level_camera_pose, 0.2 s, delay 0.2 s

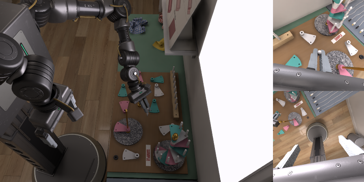R -209 565 278, 0 100 0, -29 0 -96, 110. L 49 997 573, 42 75 -52, -78 0 -62, 8. Base. Camera 1140, -1 82 57, 100 1 0
R448641320500600500471500404110 L512749393542575448422500438008 B500500500

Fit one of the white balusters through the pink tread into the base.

L487750389519574436404500471000
